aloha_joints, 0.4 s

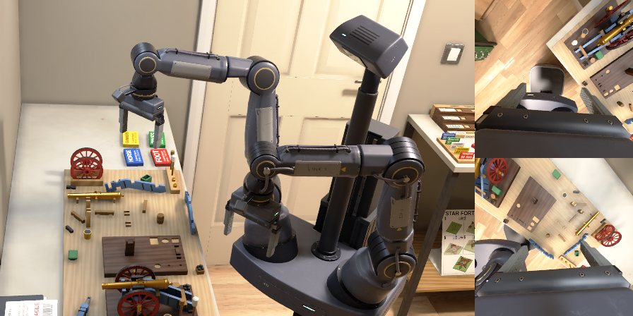R joints 59 -7 20 76 -13 97 -42, 272 -491 319, 0 1 -100, 0 -100 -1, 106. L joints -49 31 0 78 -13 86 51, 371 -65 251, 0 0 -100, 0 -100 0, 110. Torso joints 476. Base. Camera 1512 482 1208, -76 -41 -50, -54 83 14
[-0.852, 0.540, -0.007, 1.362, -0.226, 1.509, 0.890, 1.00, 1.027, -0.118, 0.353, 1.330, -0.231, 1.700, -0.727, 0.96, 0.476, 0.000, 0.000, 0.000]

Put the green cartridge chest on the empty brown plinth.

[-0.851, 0.541, -0.007, 1.361, -0.226, 1.510, 0.890, 1.00, 1.112, -0.164, 0.143, 1.523, -0.171, 1.493, -0.979, 0.91, 0.476, 0.000, 0.000, 0.001]
